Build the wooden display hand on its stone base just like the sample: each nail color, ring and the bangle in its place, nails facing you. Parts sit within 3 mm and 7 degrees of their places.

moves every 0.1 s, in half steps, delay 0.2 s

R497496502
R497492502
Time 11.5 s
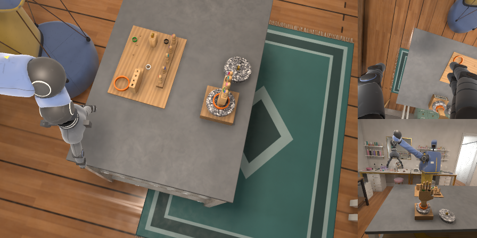C573 R427756311499600500502500600152t500408677i515590678m485590678e319661329

R498480504e506488498
R498464504e505472497
R498450504e506462498
R497448502e507460500
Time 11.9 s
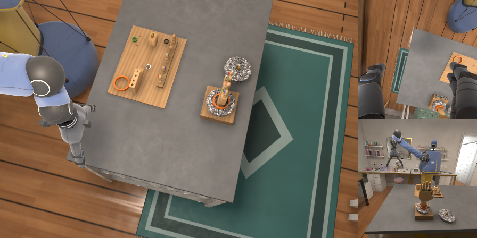C573 R427753311499600500502500600152t500408677i515590678m485590678e319659330

R498450501e507460500
R499454503e506462498
R498456504e505464497
R497454502e505464497
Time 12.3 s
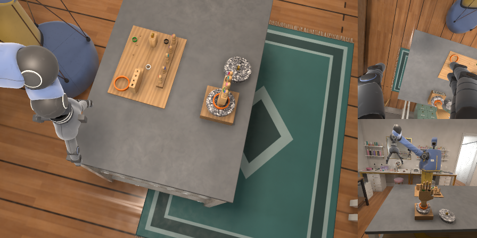C573 R427743311499600500502500600152t500408677i515590678m485590678e319649330

R497456502e505464497
R498460504e505466497
R498470504e506472494
hold
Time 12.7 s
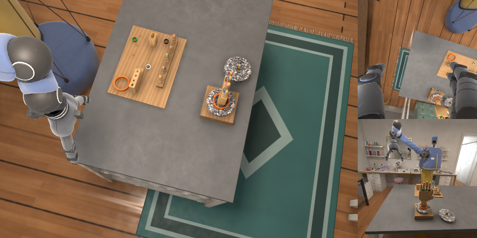C573 R427733311499600500502500600152t500408677i515590678m485590678e319640330

hold
R498496501
hold
hold
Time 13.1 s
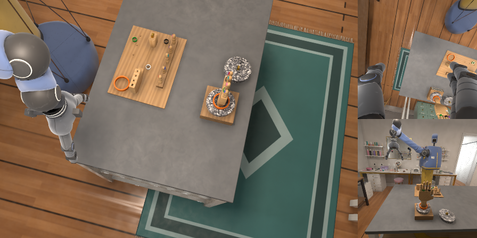C573 R427732311499600500502500600152t500408677i515590678m485590678e320636329

hold
B506497495
B518490486
B529483477
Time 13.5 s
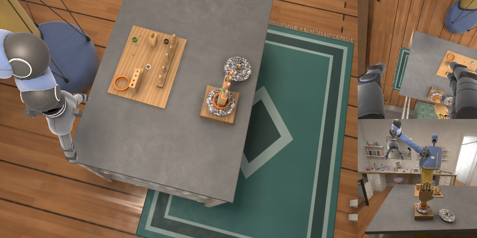C573 R427731311499600500502500600152t500408677i515590678m485590678e320636330

B537478470
B543475466
B544475465
B540477468
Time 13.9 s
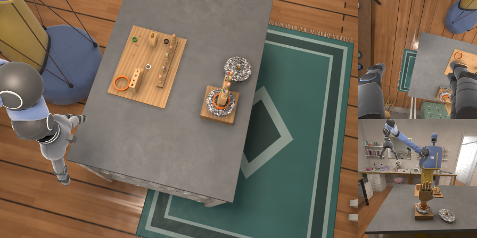C573 R425731296499600500509500600152t500408677i515590678m485590678e320636321

B532481475
B521488483
hold
hold
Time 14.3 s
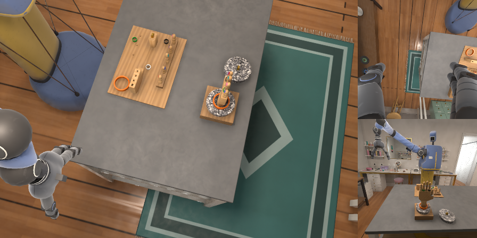C573 R421731272499600501519499598152t500408677i515590678m485590678e317636309

hold
hold
hold
hold
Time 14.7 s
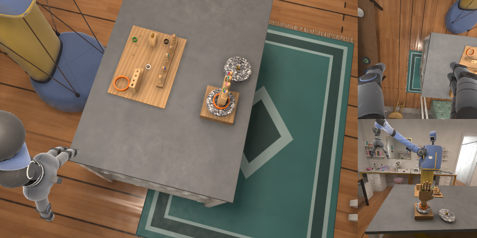C573 R420730272499600500519500598152t500408677i515590678m485590678e316636307

hold
hold
hold
hold
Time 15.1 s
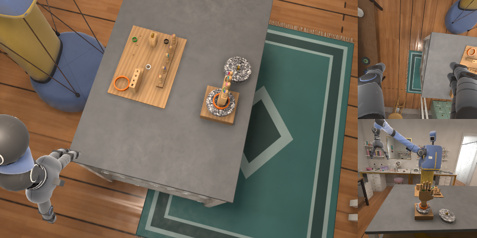C573 R420731271499600501519500598152t500408677i515590678m485590678e318636307

hold
R499498501
R496500501
R493502504
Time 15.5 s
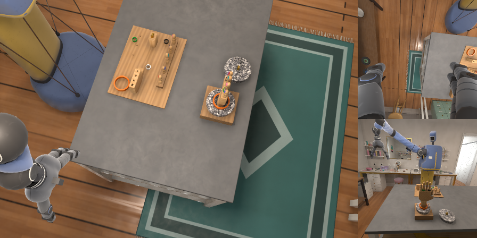C573 R420731271499600500519500598152t500408677i515590678m485590678e317636307

R490504504501502499500
R489508502
R489512502
R487516504501500499500
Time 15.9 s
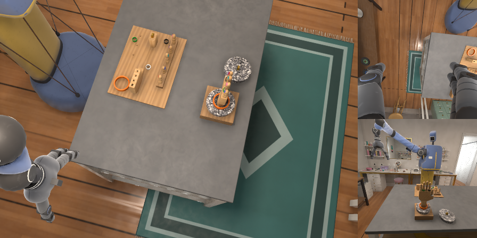C573 R419732271500600501520499598152t500408677i515590678m485590678e316637307

R486518505503502497500
R483522505
R484524506503502500500
R486528508504502499500
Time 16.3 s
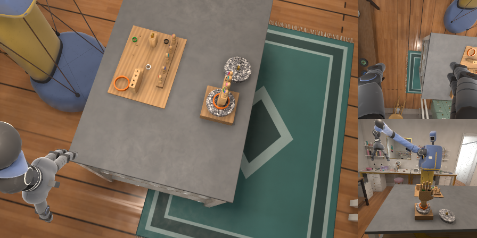C573 R417736271501600502521497598152t500408677i515590678m485590678e312641305

R484532509503502497500
R484534512503502497500
R485538514504502499500
R488540516506500497500
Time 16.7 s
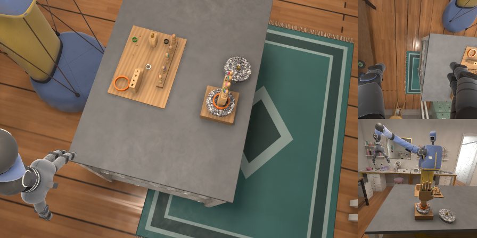C573 R413744272502600505523495597152t500408677i515590678m485590678e308648302

R492544521506500497500
R493544525506500497500
R495546527506500497500e487558482
R497548530504500496500e487562482
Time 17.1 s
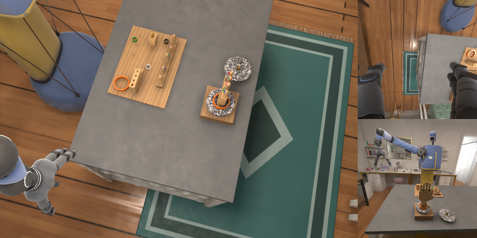C573 R411754276504599509523490597152t500408677i515590678m485590678e304656299

R503550536506498497500e492562483
R507550540507498496500e496562484
R511550544507498496500e495562486
R515548549506496495500e501566486
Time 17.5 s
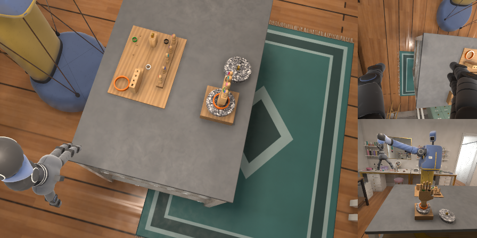C573 R412766282506599514522485597152t500408677i515590678m485590678e301668296

R519548553506496495500e503568486
R523546558507496496500e512568486
R527544559507494496500e516564488
R530542565506492495500e517564489
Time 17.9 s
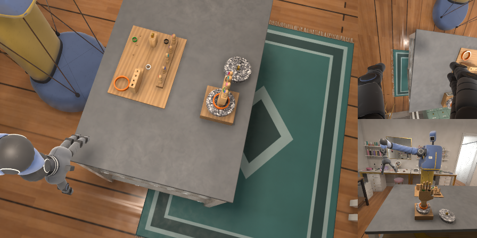C573 R416777293509598519519480596152t500408677i515590678m485590678e300682293

R534538569506492495500e520562490
R537534572506492495500e527558491
R536532575506492495500e529556493
R539528578505492493500e530554494
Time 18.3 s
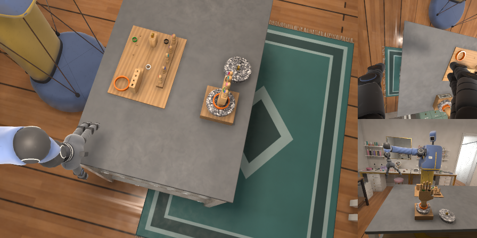C573 R423787308511596524512475596152t500408677i515590678m485590678e304696291

R542522581505490493500
R542518581505490493500
R543514583505490493500e543530496
R542512584503488492500
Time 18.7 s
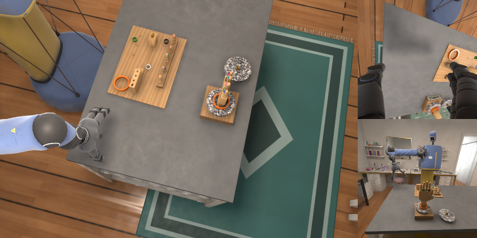C573 R431793322513595527506472596152t500408677i515590678m485590678e312710289

R548508600503486492500
R553508611503484492500e564540501
R546502591502488493500e554528502
R533496581502488493500e542516502
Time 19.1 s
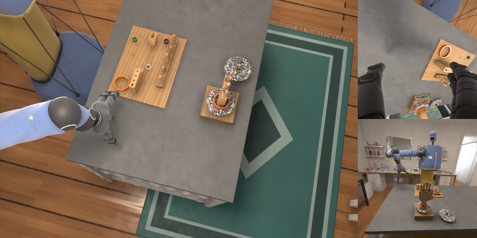C573 R442796343516594531494469595152t500408677i515590678m485590678e322718289

R529494579502488493500e544518503
R529490576500488492500e542518505
R528490575500488492500e546514506
R525490572500490494500e546510506
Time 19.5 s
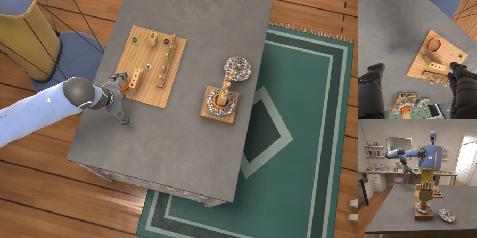C573 R450796360518593533485469594152t500408677i515590678m485590678e335724290

R523488569500490494500e544508506
R520488566499490493500e542506507
R516486562499490493500e539502507
R516486559500490494500e537502507
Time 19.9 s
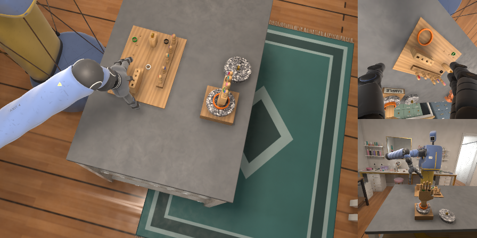C573 R456794376519592534475471592152t500408677i515590678m485590678e347727292

R513486556500490494500e534502507
R511486550499492496500e529500505
R509486546499494496500e531496507
R507488543499494496500e524496505
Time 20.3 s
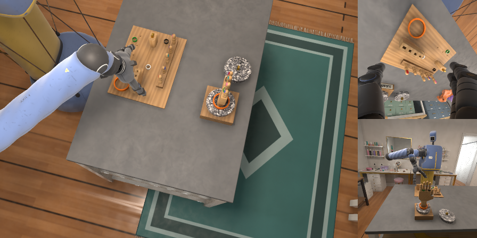C573 R460792388521591535467473590152t500408677i515590678m485590678e356728293

R505490538499492496500e521498505
R506488533499494496500e517496504
R503490527500496497500
R502492523499496499500
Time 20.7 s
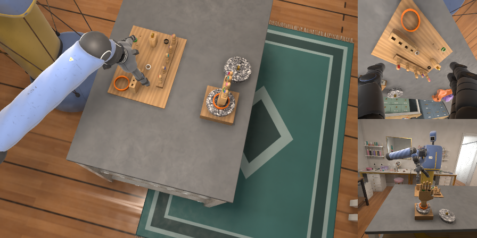C573 R462790396522591535462475589152t500408677i515590678m485590678e364727295

R502492520499496499500
R501492516
R500494511499498499500e497494497
R498496507
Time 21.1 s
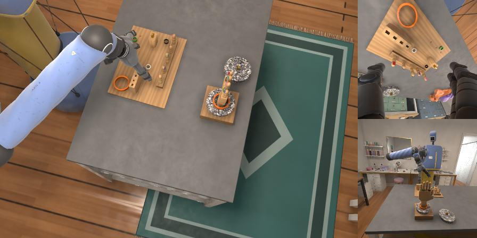C573 R463789401522591535459476588152t500408677i515590678m485590678e368727296

R497498506500500500500
hold
hold
R499496501
hold
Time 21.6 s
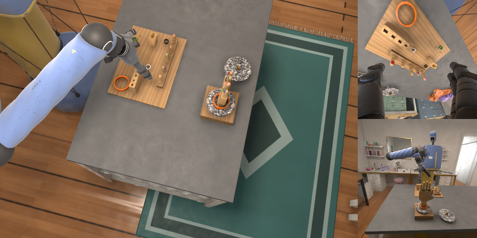C573 R462788402522591535459476588152t500408677i515590678m485590678e369726297

hold
R497494503
hold
R498496504
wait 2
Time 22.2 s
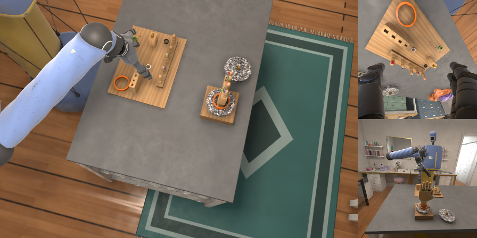C573 R462788401522591535459476588152t500408677i515590678m485590678e369726296

R489500497499500501500t500506500i500494500m500494500
R478502491494500503500t500512500i500488500m500488500e485480492
R465506483490502507500t500511500i500489500m500489500e490458493
R456512478484504512500t500509499i500490499m500490499e500450494
R447518475477504516500t500507500i500489500m500489500e516446499
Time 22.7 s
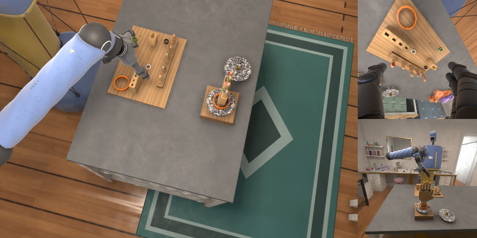C573 R460789400521592533459478588146t500415677i515583679m485583679e368724296

R445522472474504519500t500506500i500489500m500489500e525448504
R451522477475504517500t500506500i500488500m500488500e532454508
R460522483478504515500t500507500i500489500m500489500e535446509
R467522484481504515500t500508500i500489500m500489500e535440511
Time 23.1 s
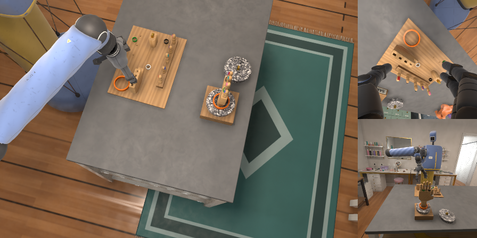C573 R449793394512598518463487592121t500426677i515569678m485569678e371712296

R471520486482504513500t500508500i500488500m500488500e534450510
R478516491487502509500t500509500i500495500m500495500e526464514
R486516497491500505500t500509500i500495500m500495500e518478508
R492510500494500503500t500509500i500497500m500497500e510490505
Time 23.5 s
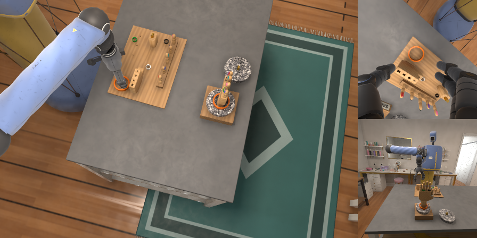C573 R441798389503600504467497594097t500435677i515555678m485555678e379701298

Rt500509500i500497500m500497500
R497500503t500502500i500495500m500495500
Rt500501500i500499500m500499500
Rt500505500i500497500m500497500
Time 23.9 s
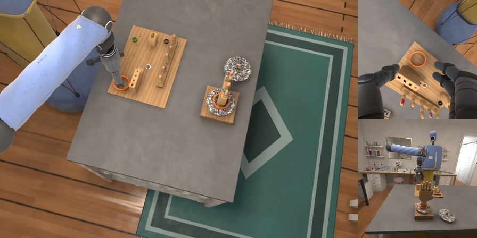C573 R440801388500600500467500595082t500446677i515550678m485550678e382697300

Rt500503500i500501500m500501500
hold
R498498504
hold
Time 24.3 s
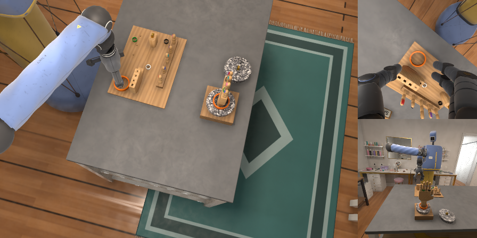C573 R440801388500600500467500595076t500450677i515548678m485548678e382697300

R498498504
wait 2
R500512503e497496500
R500532503e501490501
R501552501e508486503
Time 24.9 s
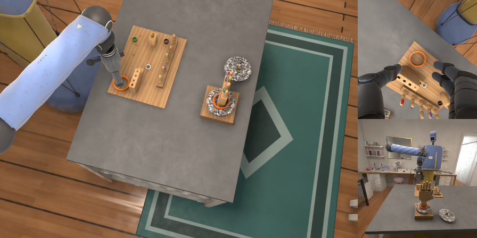C573 R440802388500600500467500594076t500450677i515549678m485549678e383697300

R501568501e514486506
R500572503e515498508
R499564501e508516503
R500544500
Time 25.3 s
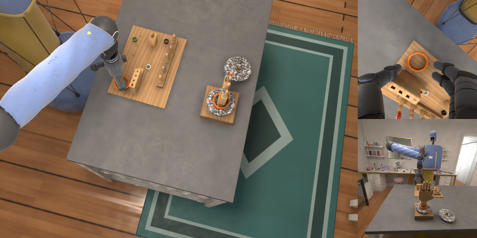C573 R440813388500600500467500594076t500450677i515549678m485549678e387694302

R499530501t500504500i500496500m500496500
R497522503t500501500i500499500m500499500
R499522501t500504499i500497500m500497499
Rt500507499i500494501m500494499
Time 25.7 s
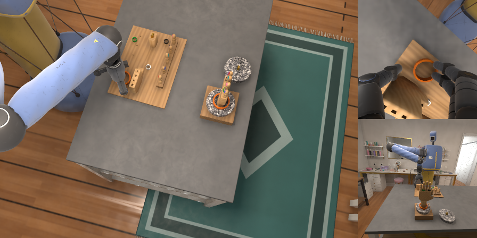C573 R440824389500600501467499594073t500452677i515548677m485547678e389697303

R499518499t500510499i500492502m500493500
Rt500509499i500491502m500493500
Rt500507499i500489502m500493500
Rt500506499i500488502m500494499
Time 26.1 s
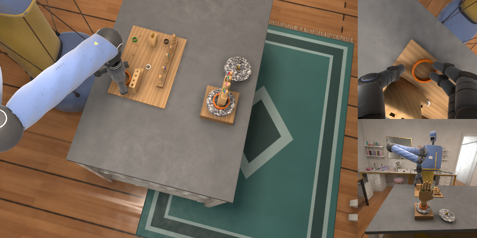C573 R440824389499600503467497594061t500460676i515546675m485541678e388698302

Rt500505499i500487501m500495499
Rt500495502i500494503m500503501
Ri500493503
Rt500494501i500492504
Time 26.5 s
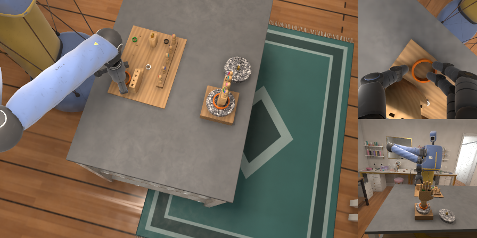C573 R440824389498600504467496594051t500467675i515545675m485534677e388698302

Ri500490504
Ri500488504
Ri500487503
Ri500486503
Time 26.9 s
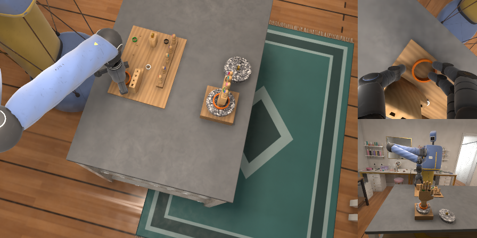C573 R440824389498600504467496594059t500460677i515545677m485538678e387698302

R499518496490502495500t500494500i500492502m500506500
R499510496t500490500i500498502m500511500
R500500500490504495500t500491500i500499502m500509500
R500488508490508495500i500499501
R499478520493510495500i500500501
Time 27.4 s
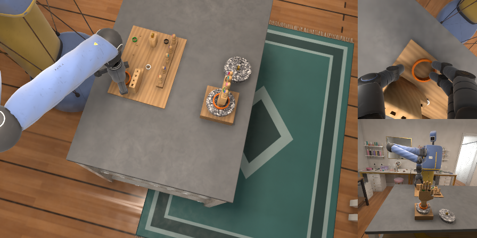C573 R440824389498600504467496594067t500455676i515545679m485544678e387698302

R500478527494512497500i500503499
R500484527496514498500i500504498e528486515
R501492521497512500500i500504498e519492509
R501500513500506500500
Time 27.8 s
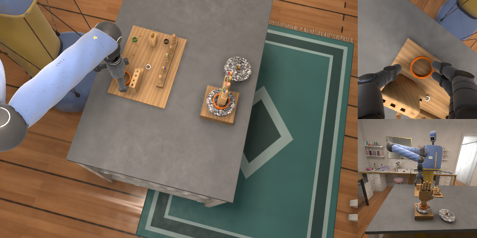C573 R441821392500600501474499597074t500450676i515545680m485548678e391696304

R498502507500502500500
hold
hold
hold
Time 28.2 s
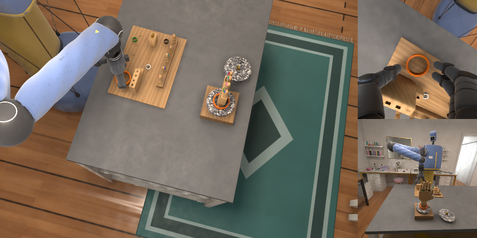C573 R441820395500600500480500598076t500450676i515548678m485548678e395695306

R500508503
R501516501
R500520500
R499518501t500504500i500496500m500496500
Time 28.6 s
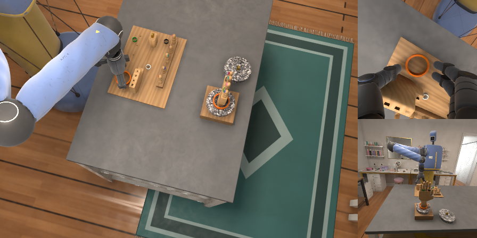C573 R441822395500600500480500598076t500450676i515549678m485548678e395695306

R497516503t500510500i500490500m500495500
R498512504t500505500i500495500m500495500
R500506503t500505500i500495500m500495500
Rt500500501i500499500m500495500
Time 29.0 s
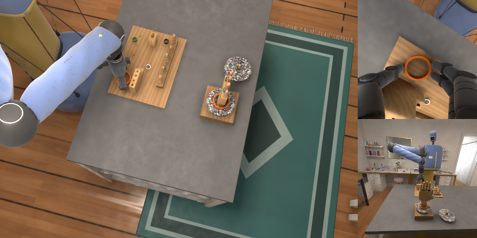C573 R441826395500600500480500598066t500456677i515543678m485545678e396698306

Rt500502500i500498500m500499500
Rt500505499i500496499m500498499
Rt500509498i500493499m500495499
Rt500509498m500494499
R497496503t500510498i500492499m500493499
